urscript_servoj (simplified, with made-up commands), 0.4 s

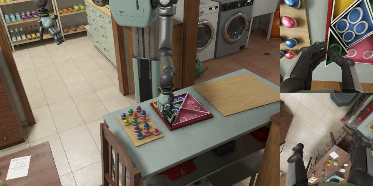R joints -28 135 26 108 -66 33 46, 490 -378 1253, 0 0 -100, 0 100 0, 126, tips 0 -75 145, 23 74 147, 0 74 147, -23 74 147. L joints 13 1 23 88 -14 -99 -54, 521 371 891, 3 -2 -100, -71 70 -4, 0, tips 0 9 144, 23 -5 146, 0 -5 146, -23 -6 146. Torso joints 907. Base. Camera 1673 758 1817, -76 -36 -54, -39 92 -6
right: servoj([-0.4953, 2.3481, 0.4508, 1.8874, -1.1555, 0.5681, 0.8094])
right: rq_move(0)
right: set_thumb([0.000, -0.075, 0.145])
right: set_index([0.023, 0.074, 0.147])
right: set_middle([0.000, 0.074, 0.147])
right: set_ring([-0.023, 0.074, 0.147])
left: servoj([0.2294, 0.0165, 0.4063, 1.5329, -0.2420, -1.7356, -0.9369])
left: rq_move(255)
left: set_thumb([0.000, 0.009, 0.144])
left: set_index([0.023, -0.005, 0.146])
left: set_middle([0.000, -0.005, 0.146])
left: set_ring([-0.023, -0.006, 0.146])
set_torso([0.907])
set_base([0.000, 0.000, 0.0000])

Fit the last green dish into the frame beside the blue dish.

left: servoj([0.2118, 0.0191, 0.4026, 1.5244, -0.2399, -1.6949, -0.9289])
left: set_thumb([0.000, -0.017, 0.127])
left: set_index([0.023, 0.009, 0.139])
left: set_middle([0.000, 0.011, 0.139])
left: set_ring([-0.023, 0.007, 0.139])
set_base([0.000, 0.000, -0.0002])
